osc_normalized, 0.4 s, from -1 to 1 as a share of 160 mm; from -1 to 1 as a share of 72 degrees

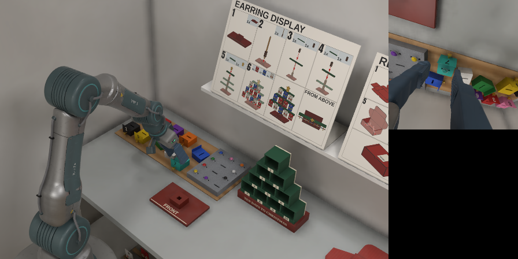R 542 86 68, 40 1 -92, -1 100 0, 49. Base. Camera -416 -935 1277, 57 54 -62, 69 -72 0

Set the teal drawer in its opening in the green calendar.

[-0.026, 0.020, 0.000, -0.001, -0.031, 0.000, -0.09, 0.000, 0.000, 0.000]
